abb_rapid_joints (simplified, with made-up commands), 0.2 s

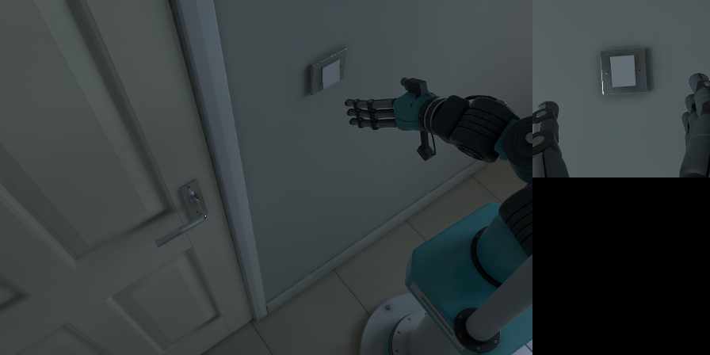R joints -77 -14 137 61 15 -56, 326 174 1242, 88 5 -47, -6 100 1, 106, tips 0 -64 122, 19 63 123, 0 63 123, -19 63 123. Camera -102 629 1911, 49 -24 -84, -51 -86 -5
MoveAbsJ [-77.2,-14.0,137.3,61.2,14.8,-56.2], v10, fine, tool0;
g_MoveTo 105.9;
Set_thumb [0.0,-64.2,121.5];
Set_index [19.3,62.7,122.9];
Set_middle [0.0,63.0,123.1];
Set_ring [-19.3,62.7,122.9];

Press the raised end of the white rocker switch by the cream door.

Stop;
